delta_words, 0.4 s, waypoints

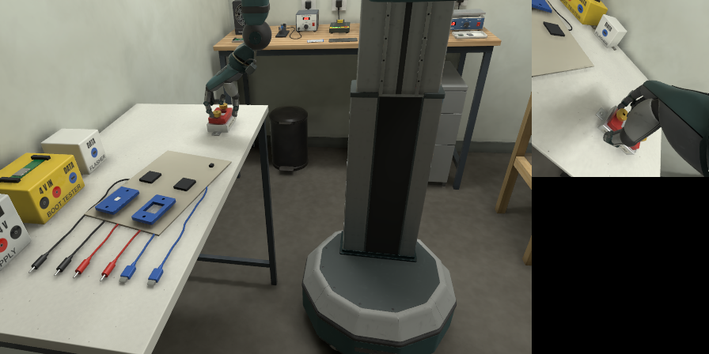R -152 423 1032, 0 100 0, -99 0 12, 33, tips 15 15 125, 17 81 126, 6 44 74. Base. Camera 1334, -4 53 85, 100 7 0

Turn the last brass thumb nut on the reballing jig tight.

R right 26 away 18 cw 3 close 1t500500500i498496499m500500499
